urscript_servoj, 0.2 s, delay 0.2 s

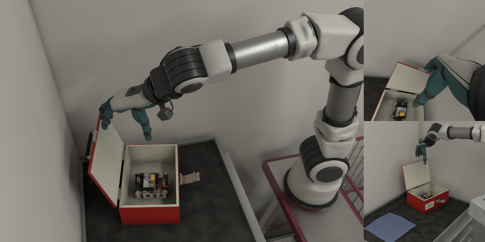R joints 13 2 16 95 -31 48 45, 834 -137 303, 10 -6 -99, 87 -48 12, 91, tips 15 -6 124, 21 100 125, 4 100 126, -12 101 122. Camera 842 441 905, -17 -68 -71, -97 23 1
servoj([0.2255, 0.0426, 0.2786, 1.6504, -0.5364, 0.8396, 0.7880])
rq_move(13)
set_thumb([0.015, -0.006, 0.124])
set_index([0.021, 0.100, 0.125])
set_middle([0.004, 0.100, 0.126])
set_ring([-0.012, 0.101, 0.122])

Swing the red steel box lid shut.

servoj([0.2230, 0.1365, 0.2569, 1.5726, -0.6076, 0.8307, 0.8641])
rq_move(12)
set_thumb([0.015, -0.007, 0.124])
set_middle([0.004, 0.100, 0.125])
set_ring([-0.012, 0.100, 0.122])
